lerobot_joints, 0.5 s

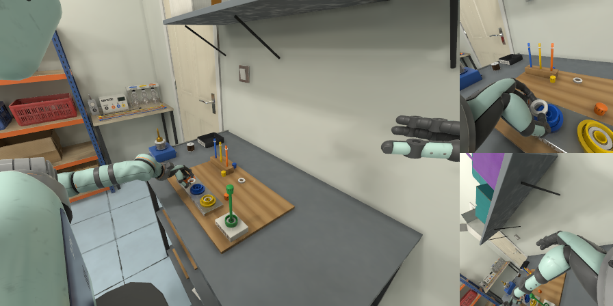R joints 39 69 2 121 -81 50 -117, 424 -161 452, -16 99 -5, 99 15 -6, 81, tips 13 -10 103, 18 89 104, 3 90 105. L joints -13 60 5 121 46 -54 105, 434 409 67, 46 -45 -76, -70 -71 0, 17, tips 14 -18 91, 14 -57 92, 5 -37 54. Torso joints 274. Base. Camera 147 -207 548, 54 69 -48, 78 -63 -3
{"right_j1.pos": 38.8, "right_j2.pos": 68.7, "right_j3.pos": 1.8, "right_j4.pos": 120.7, "right_j5.pos": -81.3, "right_j6.pos": 50.4, "right_j7.pos": -116.6, "right_grip.pos": 100, "right_thumb_x.pos": 12.6, "right_thumb_y.pos": -10.3, "right_thumb_z.pos": 103.3, "right_index_x.pos": 17.8, "right_index_y.pos": 89.0, "right_index_z.pos": 104.3, "right_middle_x.pos": 3.4, "right_middle_y.pos": 89.6, "right_middle_z.pos": 105.3, "left_j1.pos": -12.7, "left_j2.pos": 60.1, "left_j3.pos": 5.1, "left_j4.pos": 120.9, "left_j5.pos": 45.5, "left_j6.pos": -54.0, "left_j7.pos": 104.7, "left_grip.pos": 21, "left_thumb_x.pos": 13.8, "left_thumb_y.pos": -18.1, "left_thumb_z.pos": 90.6, "left_index_x.pos": 14.2, "left_index_y.pos": -57.2, "left_index_z.pos": 91.7, "left_middle_x.pos": 5.4, "left_middle_y.pos": -37.4, "left_middle_z.pos": 54.2, "t1.pos": 274.2, "forward.pos": 0.0, "left.pos": 0.0, "turn_left.pos": 0.0}

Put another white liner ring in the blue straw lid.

{"right_j1.pos": 38.9, "right_j2.pos": 68.7, "right_j3.pos": 1.8, "right_j4.pos": 120.7, "right_j5.pos": -81.3, "right_j6.pos": 50.4, "right_j7.pos": -116.6, "right_grip.pos": 100, "right_thumb_x.pos": 12.6, "right_thumb_y.pos": -10.3, "right_thumb_z.pos": 103.3, "right_index_x.pos": 17.8, "right_index_y.pos": 89.0, "right_index_z.pos": 104.3, "right_middle_x.pos": 3.4, "right_middle_y.pos": 89.6, "right_middle_z.pos": 105.3, "left_j1.pos": -9.9, "left_j2.pos": 58.4, "left_j3.pos": 2.4, "left_j4.pos": 119.6, "left_j5.pos": 44.3, "left_j6.pos": -55.2, "left_j7.pos": 105.1, "left_grip.pos": 18, "left_thumb_x.pos": 13.5, "left_thumb_y.pos": -18.8, "left_thumb_z.pos": 90.0, "left_index_x.pos": 14.3, "left_index_y.pos": -54.4, "left_index_z.pos": 90.7, "left_middle_x.pos": 5.4, "left_middle_y.pos": -37.0, "left_middle_z.pos": 55.7, "t1.pos": 274.2, "forward.pos": 0.1, "left.pos": -0.2, "turn_left.pos": 0.0}
